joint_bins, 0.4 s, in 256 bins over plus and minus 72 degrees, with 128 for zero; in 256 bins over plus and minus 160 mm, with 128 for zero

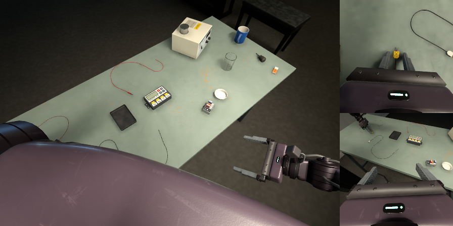R joints 56 80 -98 116 -19 25 -147, 359 -149 1068, 12 83 -54, 99 -9 8, 110. L joints -50 37 20 69 -33 15 -165, 154 530 816, 50 -13 -85, -24 -97 0, 35. Torso joints 945. Base. Camera 114 25 1639, 46 18 -87, 37 -93 0

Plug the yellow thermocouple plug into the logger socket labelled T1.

128 128 128 128 128 128 128 255 128 128 128 128 128 128 128 0 128 128 128 128
